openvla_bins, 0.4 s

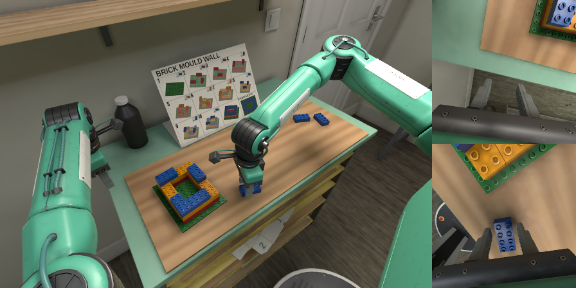R 91 131 665, 4 72 69, -25 -66 71, 44. L -316 98 620, 4 72 70, 62 53 -58, 44. Camera 600, -4 -72 -70

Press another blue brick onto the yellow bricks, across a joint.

129 132 132 128 127 129 56 128 128 128 128 128 128 103
